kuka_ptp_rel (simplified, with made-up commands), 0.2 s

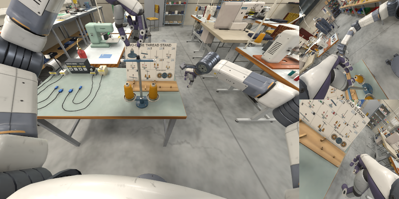R joints 83 36 -82 85 -121 66 -135, 681 -152 141, 0 0 -100, 99 15 0, 41, tips 15 8 117, 15 86 118, 6 44 74, -9 41 66, -22 39 59. L joints 104 38 -59 88 117 -95 -18, 487 123 437, 0 0 -100, -15 99 0, 23, tips 15 -28 124, 24 -66 125, 6 -66 125, -10 -40 66, -21 -39 59. Torso joints 608. Camera 128 12 558, 66 10 -74, 15 -99 0

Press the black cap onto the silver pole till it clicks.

END
